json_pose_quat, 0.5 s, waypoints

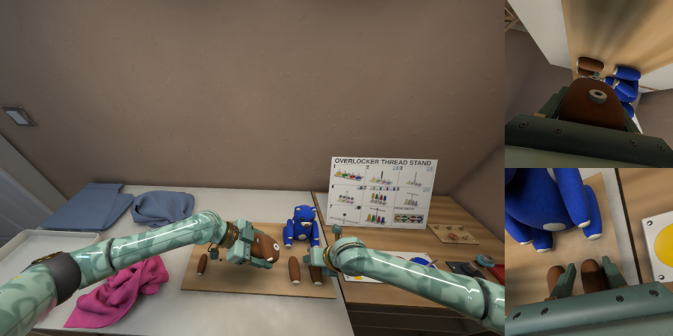R 416 -199 39, 34 16 -93, -1 -98 -18, 49. L 391 -28 144, 0 -82 -57, 100 0 -1, 74. Base. Camera 142 4 658, 79 4 -62, 5 -100 0
{"right": {"position": [0.416, -0.199, 0.039], "rotation": [0.086, -0.981, 0.018, -0.173], "gripper": 0.049}, "left": {"position": [0.391, -0.028, 0.144], "rotation": [0.327, 0.624, 0.628, -0.330], "gripper": 0.074}, "base": [0.000, 0.000, 0.000]}

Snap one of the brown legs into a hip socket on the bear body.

{"right": {"position": [0.416, -0.200, 0.038], "rotation": [0.082, -0.981, 0.017, -0.173], "gripper": 0.015}, "left": {"gripper": 0.065}}
